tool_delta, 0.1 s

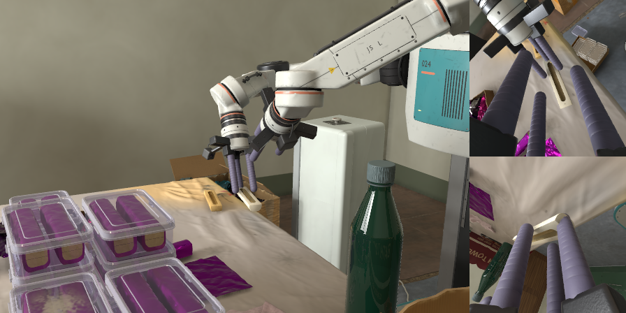R 21 395 1179, 14 84 -53, -21 55 81, 35. L 65 275 1119, -21 62 75, 96 28 4, 55. Camera 1220, 0 26 97, 100 0 0

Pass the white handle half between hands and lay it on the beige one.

R514539470500502503497 L491474546492488510497
